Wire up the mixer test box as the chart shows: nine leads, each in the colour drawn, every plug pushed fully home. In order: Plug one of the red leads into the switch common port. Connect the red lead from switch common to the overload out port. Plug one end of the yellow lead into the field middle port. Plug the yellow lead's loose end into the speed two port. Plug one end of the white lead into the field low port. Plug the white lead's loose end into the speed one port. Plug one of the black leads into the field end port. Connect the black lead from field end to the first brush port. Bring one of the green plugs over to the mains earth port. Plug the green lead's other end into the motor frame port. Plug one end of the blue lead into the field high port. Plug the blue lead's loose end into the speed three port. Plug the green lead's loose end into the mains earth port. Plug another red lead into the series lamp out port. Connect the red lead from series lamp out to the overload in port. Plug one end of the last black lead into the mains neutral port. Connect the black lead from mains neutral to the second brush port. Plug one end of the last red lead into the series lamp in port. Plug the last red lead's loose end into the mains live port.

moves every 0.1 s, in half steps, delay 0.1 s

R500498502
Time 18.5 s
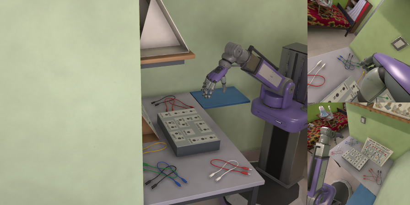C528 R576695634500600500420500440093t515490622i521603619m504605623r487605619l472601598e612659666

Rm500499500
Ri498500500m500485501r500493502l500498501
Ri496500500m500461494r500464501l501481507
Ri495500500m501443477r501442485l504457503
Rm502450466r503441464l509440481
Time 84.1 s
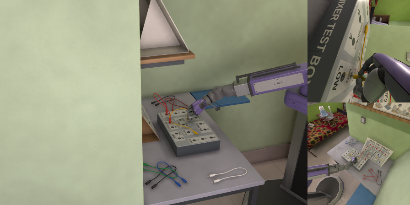C528 R547763696427560531460500408000t516538604i519557604m507532570r492529564l483531556e615721700

R500512500
R500514500
R500514500
R500514500
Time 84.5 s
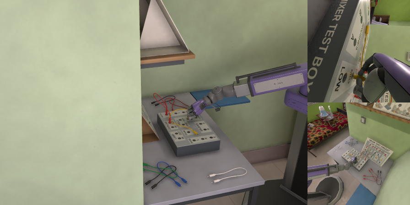C528 R548764696427560531460500408000t515538604i519557604m507532570r492529564l483531556e615722700

Rt505518487i504483487
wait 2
R500502500t505516489i504485489m500500502r499500500l500500502
R500500500t503507495i501494495m500500506r499501506l500500505
Rt502496498i499506500m500503513r499501506l500501512
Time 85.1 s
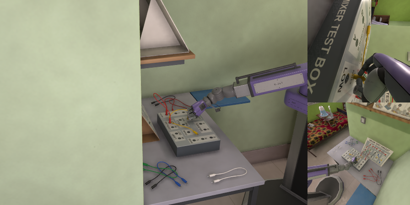C528 R547765696427560531461500408000t515538604i519557603m507532572r492529566l483531558e616723700

R502498498t501491500i498511502m500502509r499502511l500500508
R515484493t501491502i498511503
R530468487t501493502m500501503r500501505l500500502
R544456482t501498500i500501500l500502505
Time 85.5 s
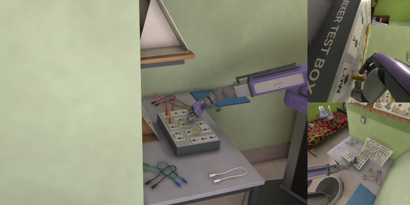C528 R550762694427560531461500408008t517528605i517568606m507535581r491531577l483531566e619720699

R548450479m500501503
R530448485498500496500m499501503
R505450492497498492500m499501503
R495440491492496481500
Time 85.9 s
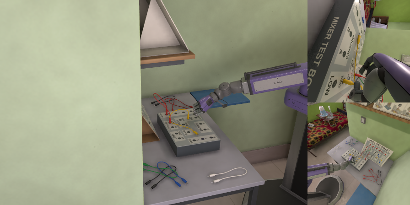C528 R557753691428562531461500408009t518528604i518568605m506536585r491531579l482532570e624710697

R499426486487496470500l500500501
R504416480484496460500
R502414478482494456500
R496424481482494456500
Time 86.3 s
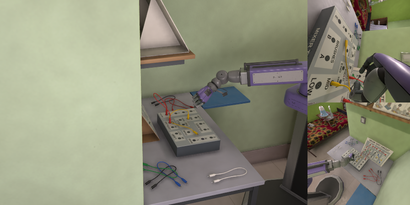C528 R557736687446581521464500407009t518528604i518568605m506536586r491531579l482532570e616691698

R491438485484496460500
R491460489487496467500
R493480493490496477500
R496494496495498487500
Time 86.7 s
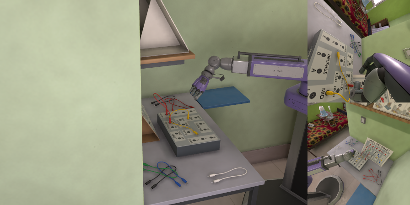C528 R557728685465593513466500406009t518528604i518568605m506536586r491531579l482532570e604680700

hold
hold
R500498500
hold
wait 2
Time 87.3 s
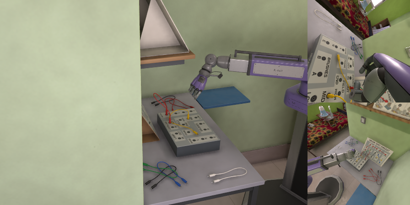C528 R556728684468594512467500406009t518528604i518568605m506536586r491531579l482532570e603680700

hold
R500500498
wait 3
R500490496498508496500
R499484488497516490500
R495496475494528483500
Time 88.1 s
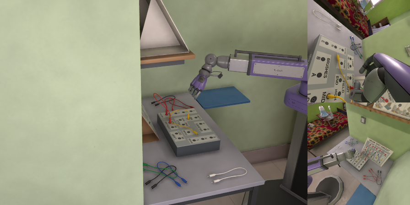C528 R556726683471595512462501408009t518528604i518568605m506536586r491531579l482532570e602678699

R492516463490536481500
R489540449488544479500
R490556439484548476500
R489570434482550476500
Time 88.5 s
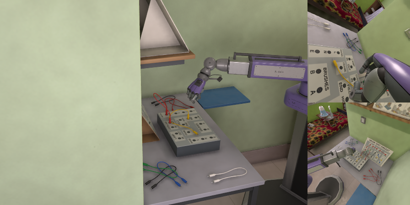C528 R555734673490599510437501423009t518528604i518568605m506536586r491531579l482532570e599683689

R490576437480550478500
R492578445480548480500
R494572459482542484500
R497564476487530491500
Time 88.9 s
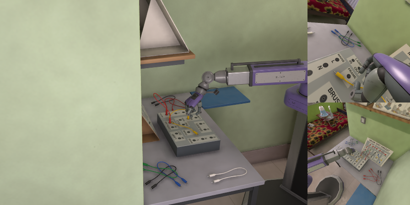C528 R553751661507600495413504450009t518528604i518568605m506536586r491531579l482532570e597696680

R499552486492516497500
R501530494496506500500
R500510498
hold
